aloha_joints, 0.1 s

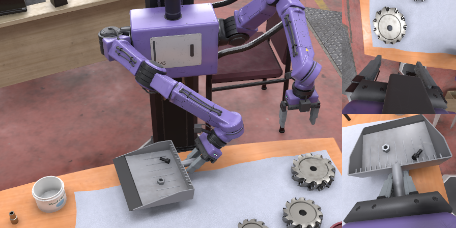R joints 96 -23 56 39 39 134 83, 570 -13 798, 15 -72 -68, -98 -21 0, 26. L joints 152 24 5 85 -2 -81 26, 541 361 931, 0 0 -100, 0 -100 0, 94. Torso joints 599. Camera 1715 -152 2031, -76 6 -65, 11 99 -4
[2.661, 0.425, 0.085, 1.488, -0.040, -1.422, 0.453, 1.00, 1.672, -0.395, 0.970, 0.673, 0.685, 2.336, 1.451, 0.28, 0.599]

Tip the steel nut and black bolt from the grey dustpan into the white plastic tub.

[2.662, 0.425, 0.085, 1.489, -0.041, -1.422, 0.453, 1.00, 1.715, -0.401, 0.950, 0.689, 0.686, 2.375, 1.419, 0.17, 0.599]
